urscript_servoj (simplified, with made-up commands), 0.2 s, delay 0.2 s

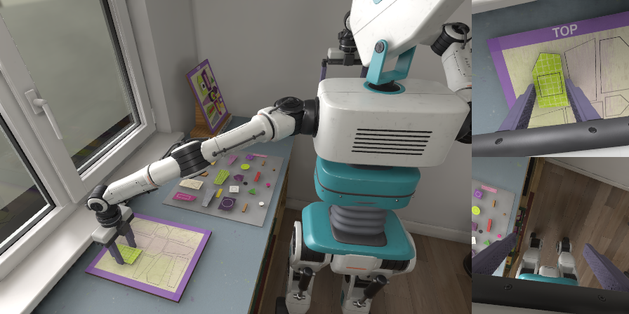R joints 117 6 -85 87 -63 98 -95, 370 40 1151, 0 0 -100, 0 -100 0, 128. L joints 98 129 -134 39 -62 63 -17, -173 760 789, 0 0 -100, 98 -20 0, 56. Torso joints 390. Base. Camera -673 280 1590, 80 14 -59, 14 -99 -4
right: servoj([2.0489, 0.1023, -1.4870, 1.5239, -1.0975, 1.7117, -1.6638])
right: rq_move(0)
left: servoj([1.7132, 2.2549, -2.3353, 0.6736, -1.0841, 1.1060, -0.2927])
left: rq_move(144)
set_torso([0.390])
set_base([0.000, 0.000, 0.0000])

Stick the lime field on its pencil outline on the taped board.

right: servoj([2.0475, 0.1026, -1.4881, 1.5256, -1.0987, 1.7102, -1.6632])
left: servoj([1.7438, 2.2636, -2.3118, 0.6657, -1.1382, 1.1184, -0.2779])
left: rq_move(114)
